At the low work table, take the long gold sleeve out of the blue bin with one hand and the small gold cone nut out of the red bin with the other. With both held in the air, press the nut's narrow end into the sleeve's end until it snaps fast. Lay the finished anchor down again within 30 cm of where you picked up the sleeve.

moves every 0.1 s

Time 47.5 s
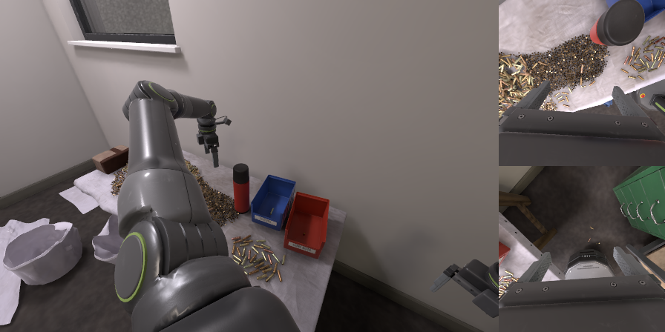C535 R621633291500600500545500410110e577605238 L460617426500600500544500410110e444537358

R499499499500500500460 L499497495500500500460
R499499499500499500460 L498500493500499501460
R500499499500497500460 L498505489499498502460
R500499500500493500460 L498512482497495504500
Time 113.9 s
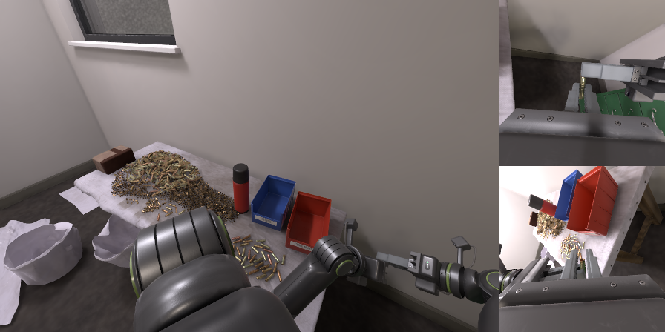C535 R592634326445552565571571504014e575611235 L589638319578561516555447435009e493645281

hold
hold
R499499498500500500486
hold
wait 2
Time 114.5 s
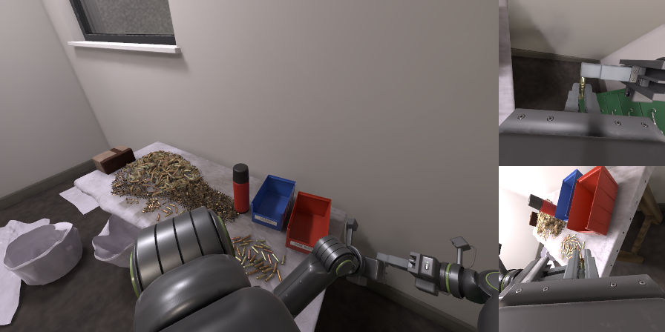C535 R592634326445552565571571503008e574611235 L589638319578561516555447435009e493645281

R499499499
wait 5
R498500497499500500500 L501498500
R497501496499500501500 L501498501
R496502495498499501500 L502497503
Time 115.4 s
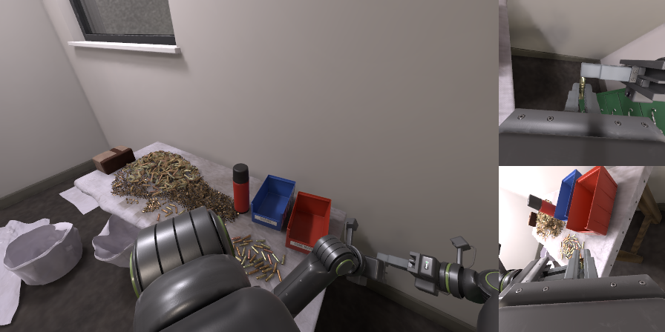C535 R592634326445553565571571503007e574611235 L589638319577561515555447435009e493645282

R496503493498499501500 L503496504
R495503492498498502500 L504495505
R495504491 L504495506
hold
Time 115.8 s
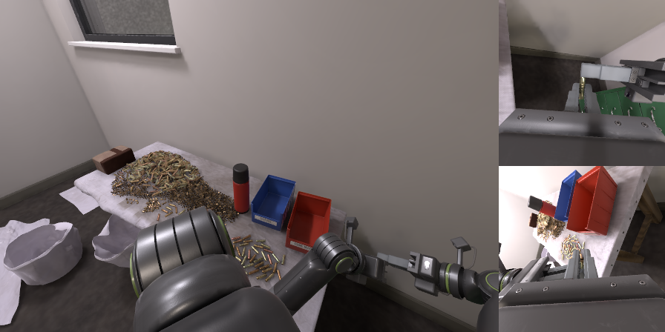C535 R592634326445552565570571502007e574611235 L589638319577562514555447435009e493645284

R495505491497498501500
hold
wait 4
R495504491
hold
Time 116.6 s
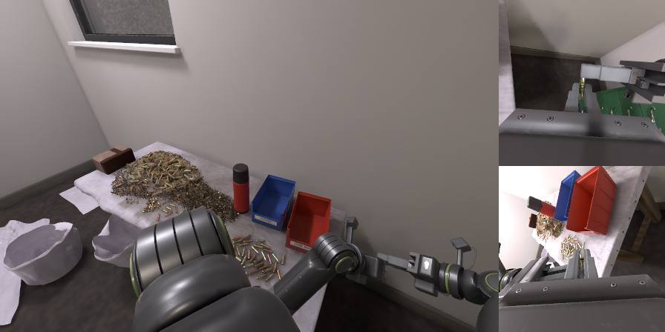C535 R592634326446553565570571501007e573612234 L589638319577562514555447435009e493645284

R495505491
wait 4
R495504491
R496503492498497501500 L504496505
R496503494499497501500 L503497503
R497502495499497500500 L503498502
R498501496500498500500 L502498501
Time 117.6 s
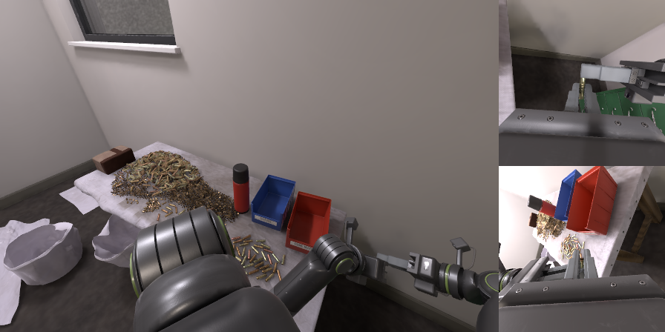C535 R592634326445553565571571502007e574611235 L589638319577562515555447436009e493645283

R498500496
R498500497 L501499500
hold
R499499498500499500500 L500499499
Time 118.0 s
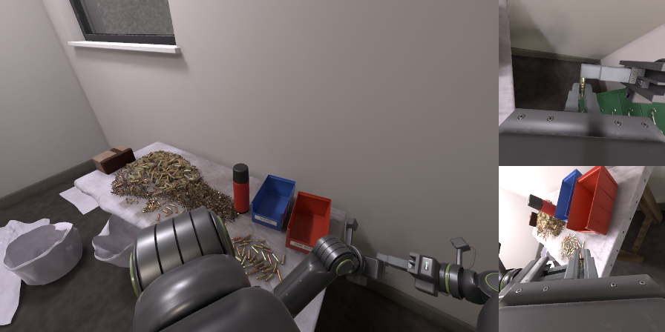C535 R592634326445552565571571503007e574611235 L589638319577561515555447436009e493645282

hold
hold
R499499498500500500511
hold
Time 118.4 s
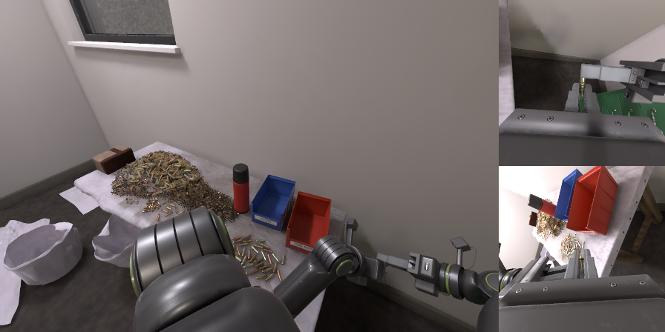C535 R592634325445553565571570503007e574611235 L589638319578561516555447436009e493645281

hold
hold
hold
L500499499
hold
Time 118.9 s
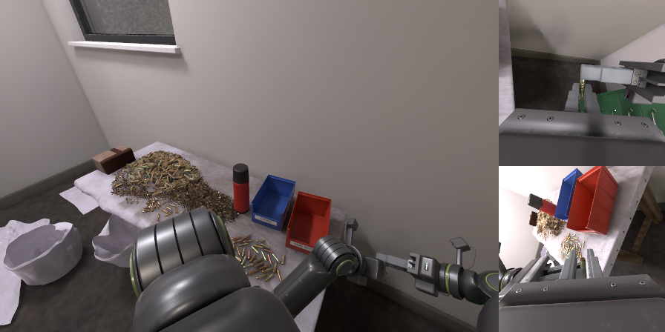C535 R591634325445553565571571503018e574611235 L589638319578561516555447435009e493645282

hold
R500499499500500500497
R501498500
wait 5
R499499499500500500486
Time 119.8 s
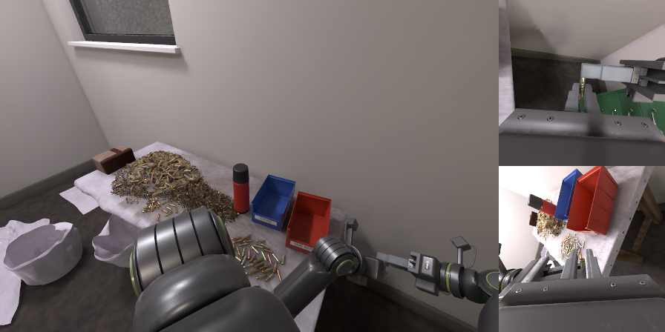C535 R592634326445553565571571503015e575611235 L589638319578561516555447435009e493645282

hold
hold
hold
hold
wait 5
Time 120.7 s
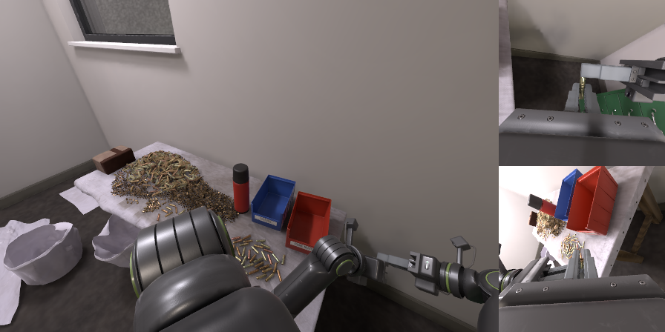C535 R592634326445553564571571503007e575611235 L589638319578561516555447435009e493645282

R498500497 L500499500
R498501496499500501500 L501498501
R497502495 L502497503
R497502494 L503496504
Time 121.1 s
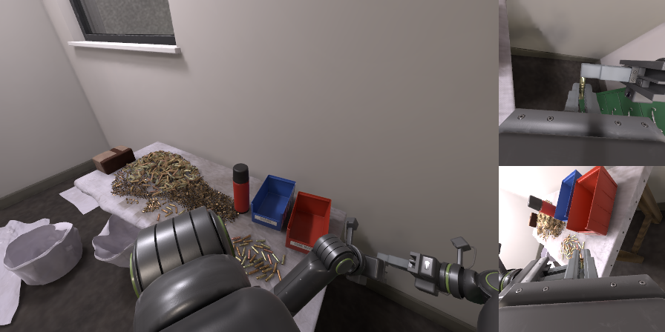C535 R592634326445552565571571502007e574611235 L589638319577562515555447435009e493645283

R496503493498498501500 L503496504
R495504492 L503496505
R495504492498498501500
hold
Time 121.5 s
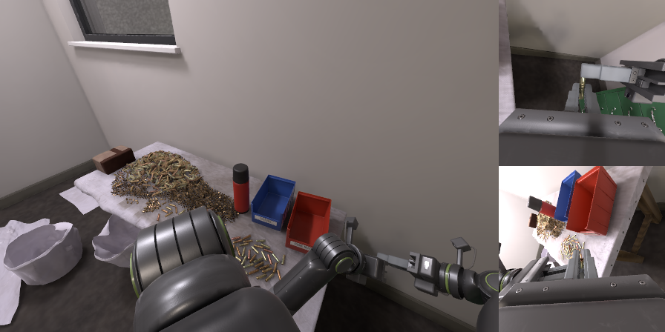C535 R592634326445553565570571502007e574611234 L589638319577562514555447435009e493645284

L504495505502498499500
hold
hold
L504496505
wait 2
R496503493 L503496504
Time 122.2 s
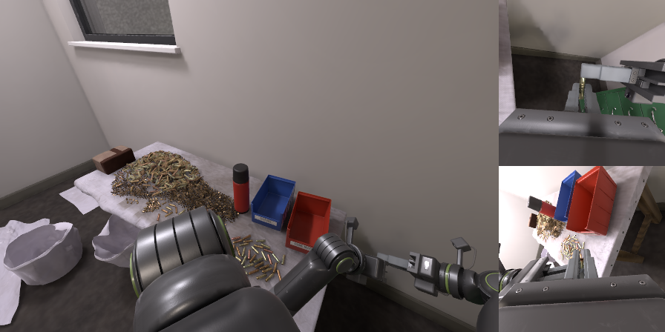C535 R592634326446553565570571502007e574612234 L589638319577562514555447436009e493645283

R497502494499497500500 L503497503
R498501495 L503497502
L502498501
R498501496
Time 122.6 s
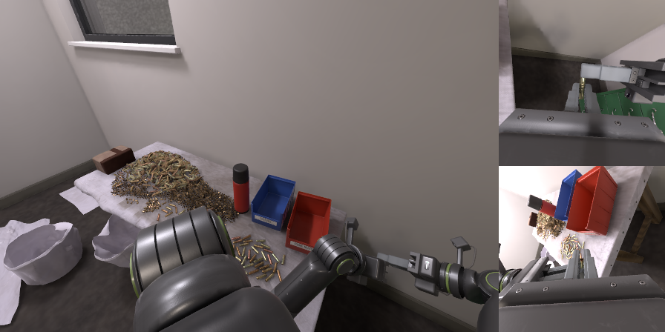C535 R592634326445553565571571503007e574611235 L589638319577562515555447436009e493645282

hold
hold
hold
R497501496500499500506
hold
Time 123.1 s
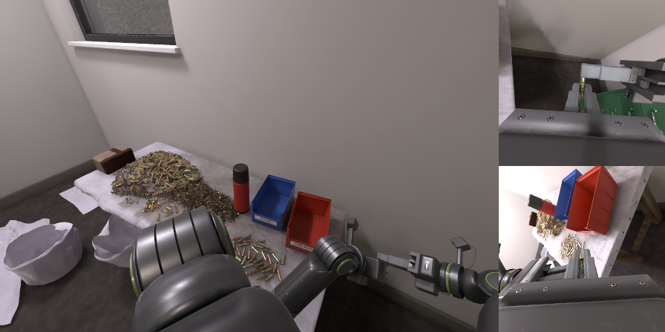C535 R592634326445553565571571503007e574611235 L589638319577562516555447436009e493645282

R497501496499499501500
hold
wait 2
R498501496499499500506
hold
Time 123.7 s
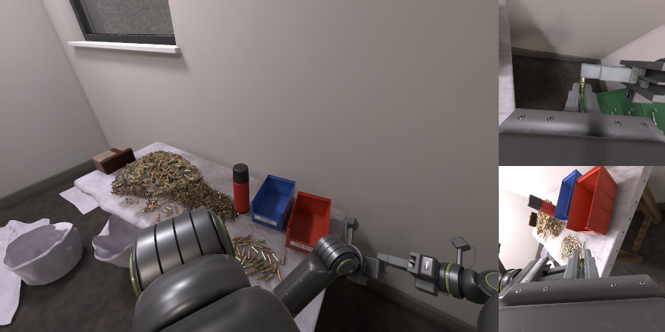C535 R592634326445553565571571503008e574611235 L589638319577562516555447436009e493645282

hold
hold
R498500496
hold
L501498501
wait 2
R498501497500499501508
hold
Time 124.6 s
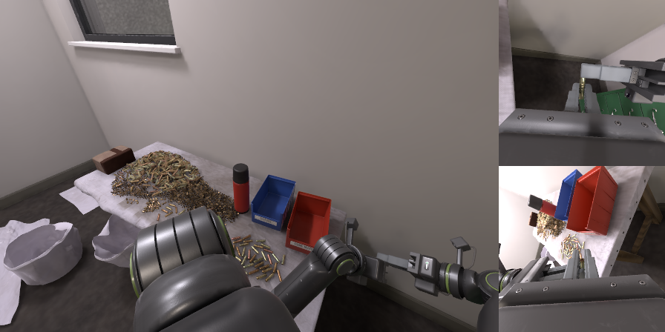C535 R592634326445552565571571503008e574611235 L589638319577562516555447436009e493645282

hold
R498500496499499500500
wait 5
R498501497499499500510
R498501497499499500509
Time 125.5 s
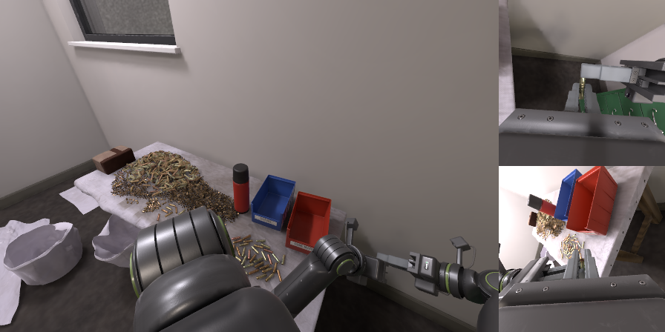C535 R592634326445553565571570503009e574611235 L589638319577562516555447436009e493645282

hold
R498500496
hold
hold
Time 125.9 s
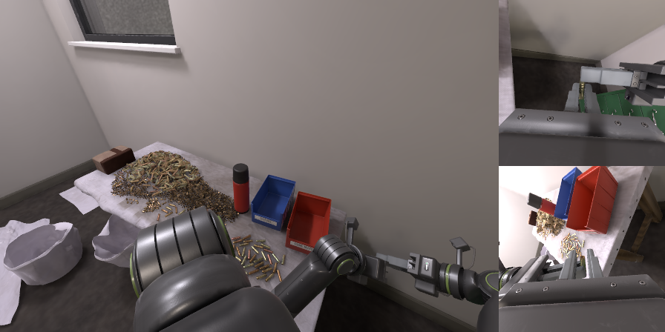C535 R591634325444553564571571503018e574611235 L590638319577561516555447436009e493645282

hold
hold
R503496495
R507492490
R512487484
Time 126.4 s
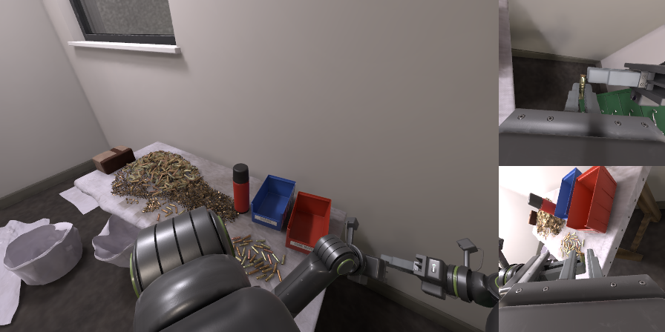C535 R594632322444553564571571503018e575611234 L590638319577561516555447436009e493645282

R515484481 L499499499
R513486483 L495501502
R508490488 L488504507
R504495493 L477508515500500502500
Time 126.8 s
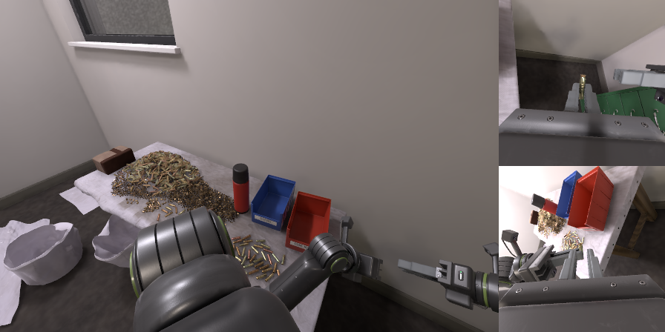C535 R599627316444553564571571503018e579612230 L586639322577562516556448436009e490645285

L468512522499500504500
L462515527499499507500
L458517529499499509500
R499499499 L457517529499499510500
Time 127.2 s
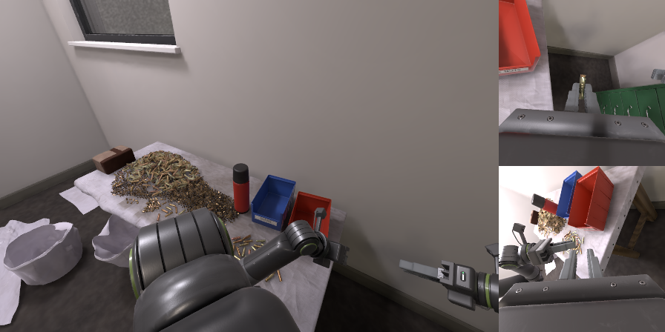C535 R599627316444553564571571503018e579612230 L569646334569570516562453437009e471642304

L457517528500498511500
L458517528500498512500
L458517529499499511500
L457517529499499511500
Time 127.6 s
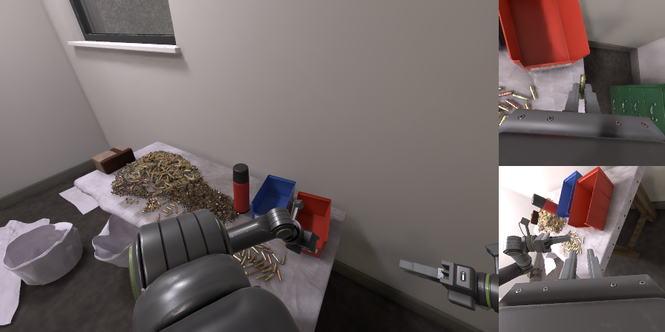C535 R599627316444553564571571503018e579612230 L550654347556581516570464439009e453631322

L456517529499498511500
L456517529499498511500
L457517528499499512500
L457516528500499512500
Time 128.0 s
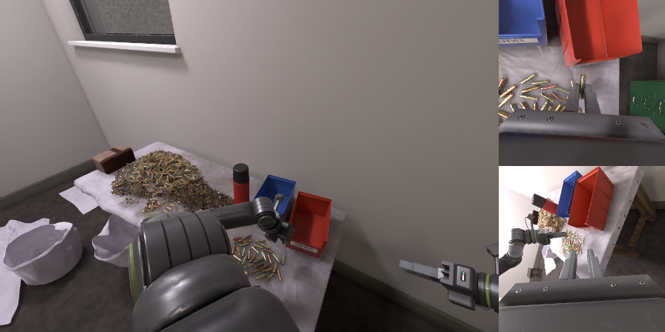C535 R599627316444553564571571503018e580612229 L532662360541590516577476441009e439615334

L457516529500498511500
L456516529499498511500
L456516529499499511500
L457516528499499510500
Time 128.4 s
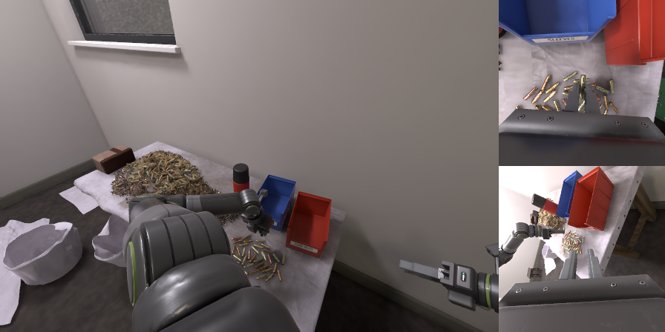C535 R599627316444553564571571503018e580612229 L512670373525596515581488443009e432603339

L457517528500499509500
L458519528500499509500
L460521527500499509500
L463524524500499506500
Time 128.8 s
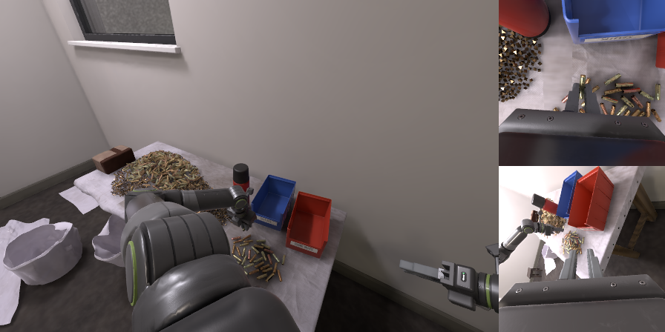C535 R599627316444553564571571503018e580612229 L494679386512598515583498444009e430599341

L468526521500499504500
L478523514
L488518507
L495511503
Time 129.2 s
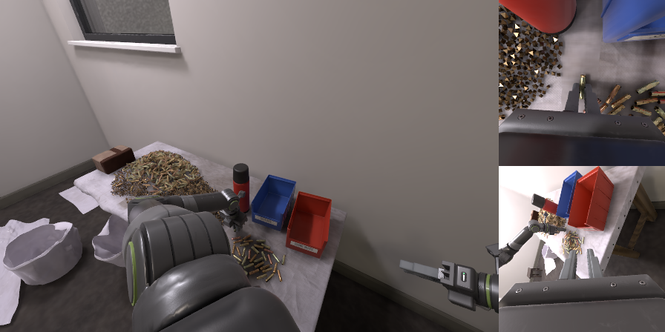C535 R599627316444553564571571503018e580612229 L486689392510598514583500445009e432603338

L499506500
L500502499
hold
L500499499
hold
L500499499500500500511
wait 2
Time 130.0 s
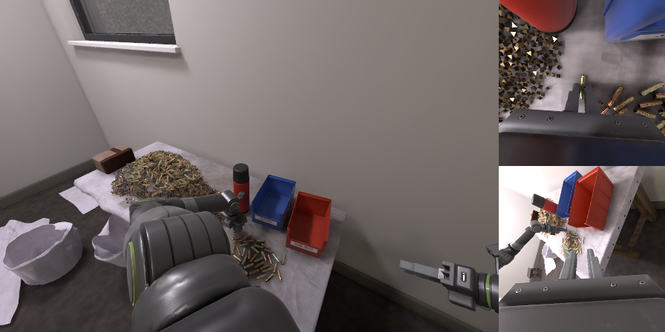C535 R599627316444553564571571503018e580612229 L486690392510598515583500445009e432605338

hold
hold
hold
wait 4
L499498499
